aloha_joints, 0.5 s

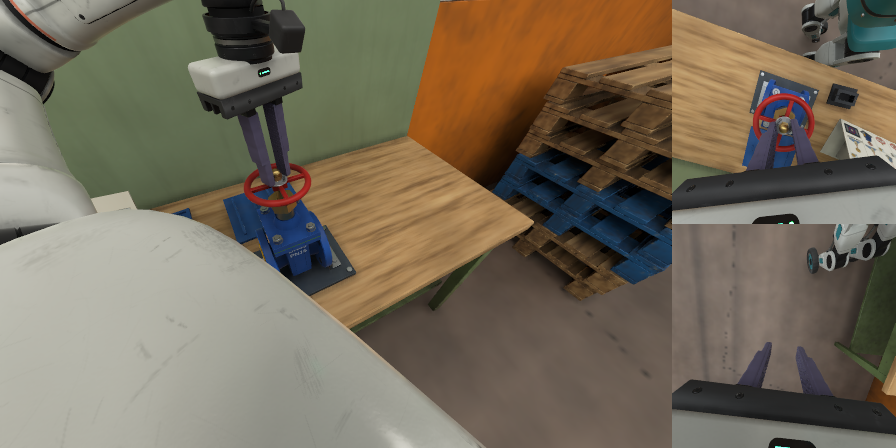R joints -8 125 1 71 126 -93 9, 382 -588 1128, 0 0 -100, 40 92 0, 45. L joints 150 76 -120 123 118 -106 142, 308 338 1094, 0 0 -100, -100 -7 0, 26. Torso joints 359. Base. Head 40 49. Camera 130 50 1326, 50 43 -75, 64 -76 0
[2.620, 1.322, -2.095, 2.154, 2.053, -1.859, 2.481, 0.21, -0.147, 2.186, 0.011, 1.239, 2.197, -1.621, 0.149, 0.35, 0.359, 0.000, 0.000, 0.000, 0.700, 0.850]

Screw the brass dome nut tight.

[2.615, 1.322, -2.090, 2.153, 2.052, -1.860, 2.444, 0.10, -0.147, 2.186, 0.011, 1.239, 2.197, -1.621, 0.149, 0.35, 0.359, 0.000, 0.000, 0.000, 0.700, 0.850]
